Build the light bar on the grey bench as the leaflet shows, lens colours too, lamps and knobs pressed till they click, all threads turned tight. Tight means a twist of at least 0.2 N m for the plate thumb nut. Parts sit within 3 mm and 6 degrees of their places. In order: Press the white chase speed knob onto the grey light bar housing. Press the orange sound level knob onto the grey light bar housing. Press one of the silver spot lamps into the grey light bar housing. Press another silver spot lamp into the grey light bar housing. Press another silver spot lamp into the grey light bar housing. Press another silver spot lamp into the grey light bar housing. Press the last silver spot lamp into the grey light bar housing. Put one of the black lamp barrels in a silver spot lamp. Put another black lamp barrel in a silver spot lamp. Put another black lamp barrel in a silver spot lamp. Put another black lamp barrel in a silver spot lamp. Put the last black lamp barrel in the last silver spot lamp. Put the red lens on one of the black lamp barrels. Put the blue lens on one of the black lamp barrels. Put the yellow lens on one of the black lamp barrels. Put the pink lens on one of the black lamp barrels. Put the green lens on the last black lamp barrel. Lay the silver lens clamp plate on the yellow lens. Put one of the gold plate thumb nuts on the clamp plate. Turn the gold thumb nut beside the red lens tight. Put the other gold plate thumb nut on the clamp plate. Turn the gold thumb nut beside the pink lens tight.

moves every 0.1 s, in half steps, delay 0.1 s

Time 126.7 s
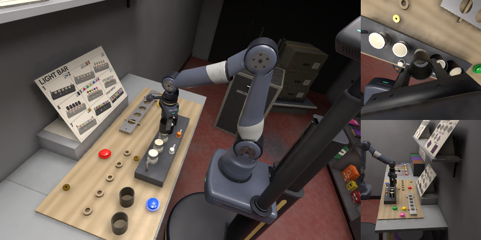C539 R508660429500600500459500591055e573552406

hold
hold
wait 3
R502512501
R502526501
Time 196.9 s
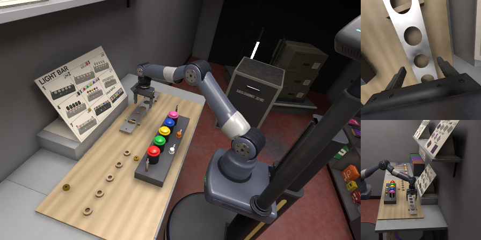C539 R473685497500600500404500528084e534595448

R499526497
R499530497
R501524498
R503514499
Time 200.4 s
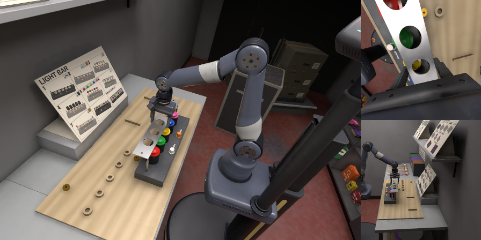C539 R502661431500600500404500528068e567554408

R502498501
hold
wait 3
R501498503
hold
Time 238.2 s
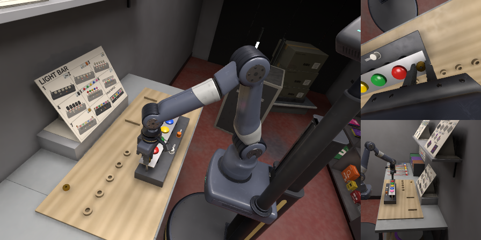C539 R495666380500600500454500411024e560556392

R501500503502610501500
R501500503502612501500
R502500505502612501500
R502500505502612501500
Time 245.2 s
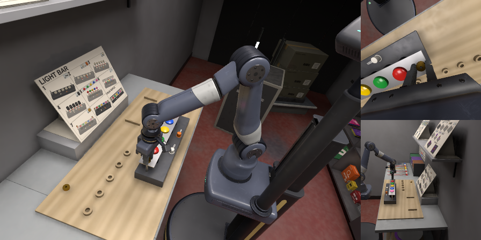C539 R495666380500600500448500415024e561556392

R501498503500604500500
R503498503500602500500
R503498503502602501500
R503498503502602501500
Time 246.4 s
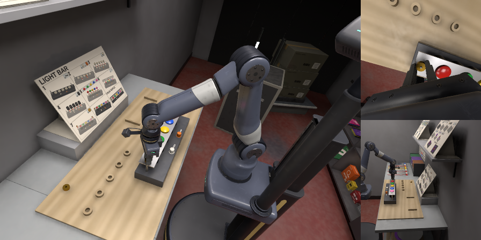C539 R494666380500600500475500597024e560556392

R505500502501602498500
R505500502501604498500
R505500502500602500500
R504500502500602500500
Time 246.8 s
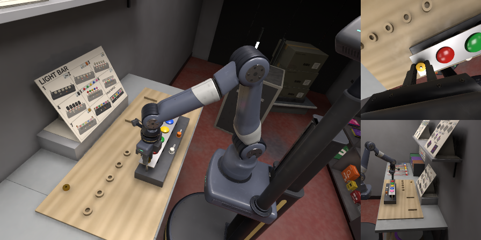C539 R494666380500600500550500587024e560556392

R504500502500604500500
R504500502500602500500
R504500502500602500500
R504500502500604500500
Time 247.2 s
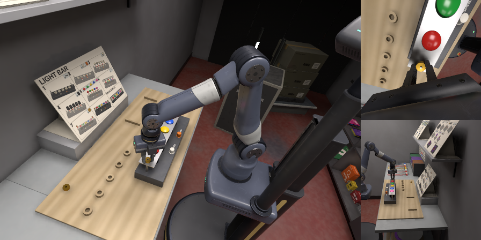C539 R494666380500600500596500527024e560556392

R504500502500596500500
R504500502500560500500
R502500501500522500500
hold
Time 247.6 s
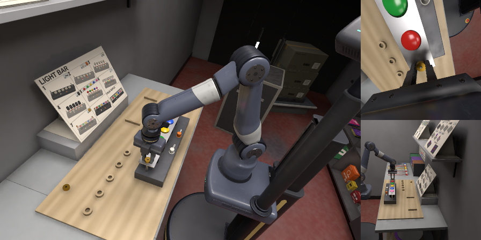C539 R494666380500600500594500465024e560556392

hold
R502500501500522500500
R502500501500542500500
R502500501500532500500
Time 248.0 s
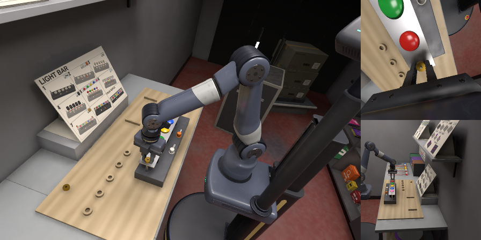C539 R495666380500600500590500457024e560556392

hold
hold
R502500501500534500500
R502500501500564500500
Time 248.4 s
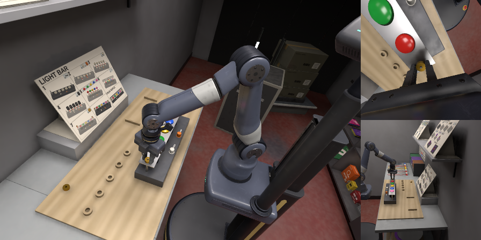C539 R495666380500600500584500446024e560556392

R502500501500576500500
R502500501500570500500
R502498501500544500500
R502498501500516500500
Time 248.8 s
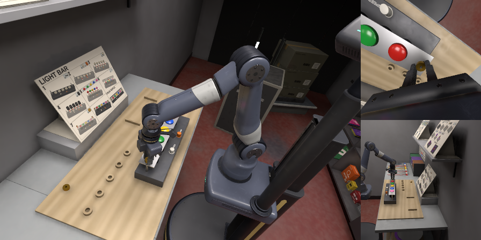C539 R495666380500600500548500412024e560556392

hold
hold
R502498501500502500510
R502498501500502500509
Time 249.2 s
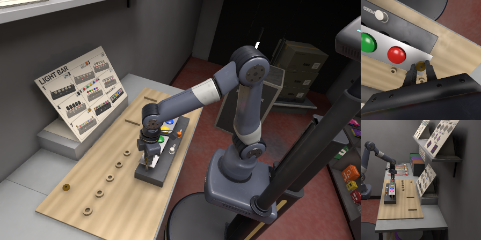C539 R495666380500600500542500409024e560556392

hold
R501500503
R501496503
R501488503
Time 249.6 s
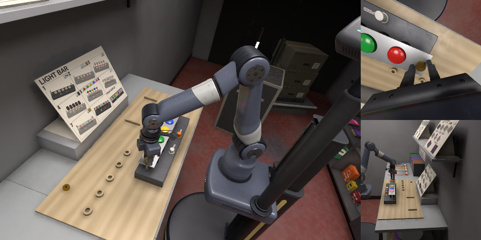C539 R495666380500600500542500409033e560556392

R502476501
R502468501
R502470501
R502478501
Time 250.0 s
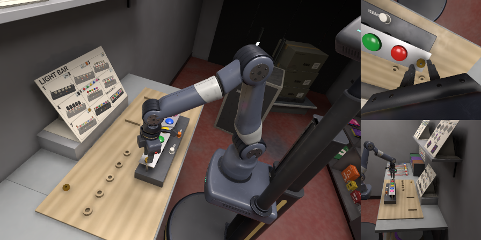C539 R495661380500600500542500409033e563555392

R501488503
hold
R502498501
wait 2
B500504500
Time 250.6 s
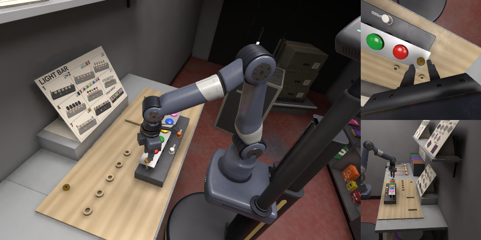C539 R495659380500600500542500409033e564555392

B500516500
B499532500
B499545499
B499551499
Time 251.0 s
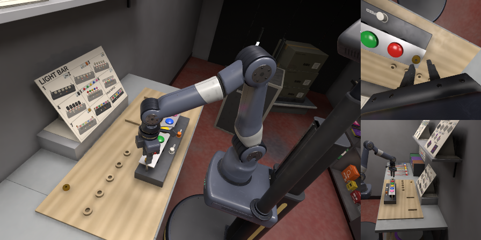C539 R493659374500600500542500409033e563555386

B499550499
B499542499
B500529499
B500512500
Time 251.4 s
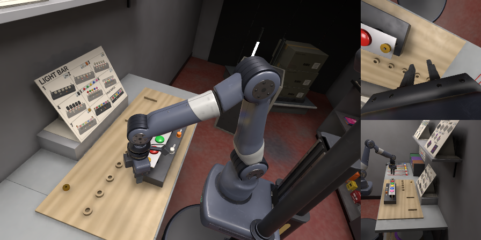C539 R487659353500600500541500409033e557555366

hold
hold
hold
hold
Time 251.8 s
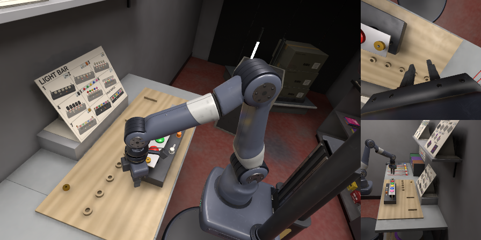C539 R487659351500600500541500409033e557554363

hold
hold
R490498502500494500507
R476500505500488500500
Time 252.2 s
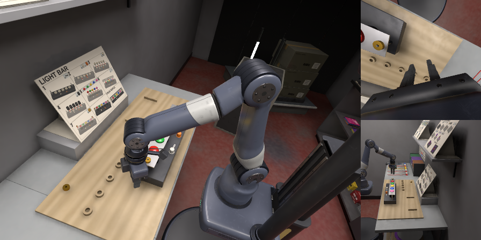C539 R486659351500600500542500409033e556555363

R457512507500480500500
R441524509500472500500
R432530509500466500500
R431530509499466502500
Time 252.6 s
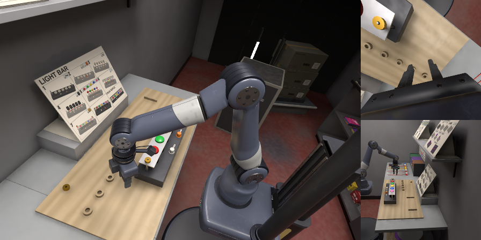C539 R476662352501600500557500418040e548558362

R431530509499466502500
R432530509499466502500
R430530510500464500500
R432530511500466500500
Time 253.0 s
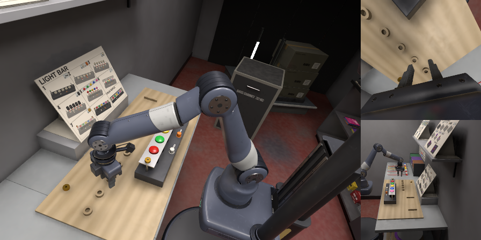C539 R460669354500600500577500436040e534567362

R432530509499466502500
R432530509499466502500
R431530509499466502500
R431530509499466502500
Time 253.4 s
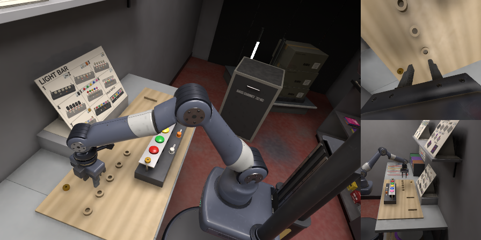C539 R444676356501600500591500458040e521578362

R432530509500466500500
R432530509500466500500
R434530510499466502500
R441526509499470502500
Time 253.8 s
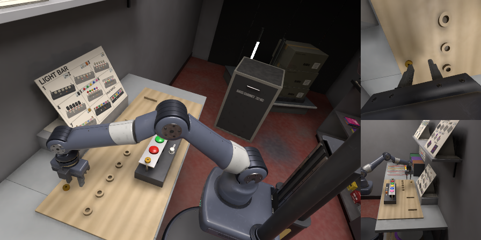C539 R429683357501600500599499483040e509594363

R456518507499478502500
R472510503499486502500
hold
R499500502
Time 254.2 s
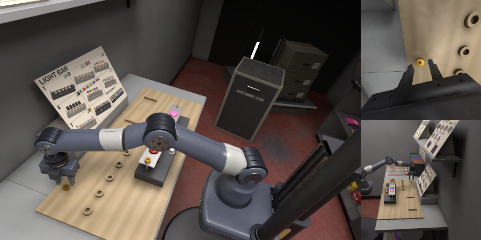C539 R420687358500600500600500498040e502608363

hold
hold
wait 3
R501514498
R500528496502500501500
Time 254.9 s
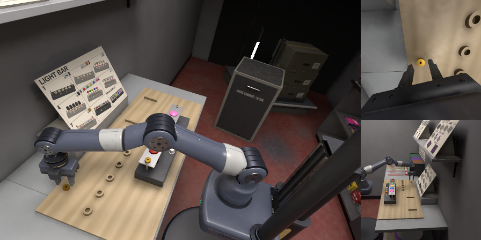C539 R420687358500600500600500498040e502608363

R499532497
R501524498
R502514501
hold
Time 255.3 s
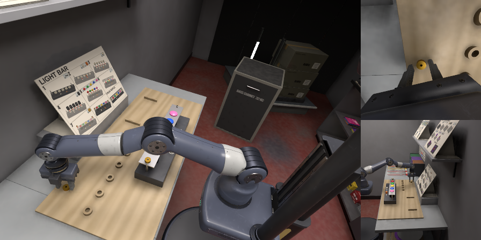C539 R419693358500600500600500498040e501612363

R504498502
R504498502500500500460
hold
hold
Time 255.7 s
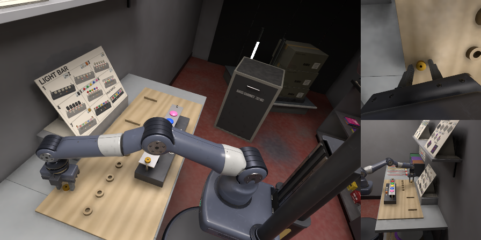C539 R420694358500600500600500498036e501612363

hold
hold
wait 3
R505478504500498500500
R509458510500496500500
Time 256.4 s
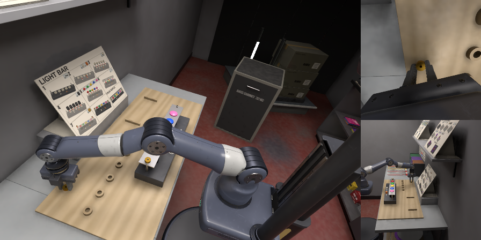C539 R420694358500600500600500498024e501612363

R528444530500484500500
R549442552498472499500
R561454569498466499500
R564470572500462500500
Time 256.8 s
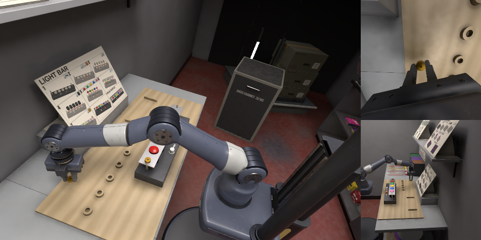C539 R425684364500600500600500509024e506600366

R564480572500462500500
R565480570501462498500
R564480572501462498500
R562480571500464500500
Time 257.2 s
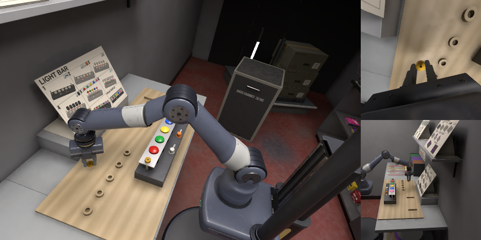C539 R439679379500600500593500538024e516584374

R562482571500464500500
R565482570500462500500
R565480570501462498500
R565480570501462498500
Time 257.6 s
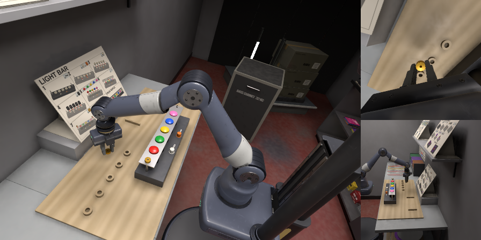C539 R452675395499600500578501562024e525575381

R565480570500462500500
R565482570500462500500
R564482572501462498500
R564482572501462498500
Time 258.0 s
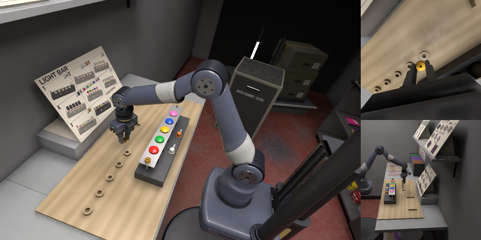C539 R466671410499600500557500582024e534568387

R563482570500462500500
R563480570500462500500
R565480570500462500500
R567482571501462498500
